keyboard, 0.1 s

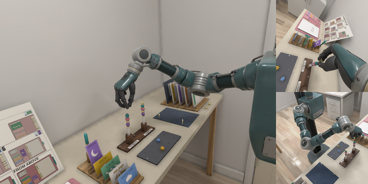R -68 285 687, -1 100 0, -80 0 -60, 4, tips 14 36 124, 24 53 126, 6 57 125, -10 42 56, -22 41 51. Base. Camera 480, -3 32 95, 100 8 0

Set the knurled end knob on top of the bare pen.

> a1 f3 w1 x4
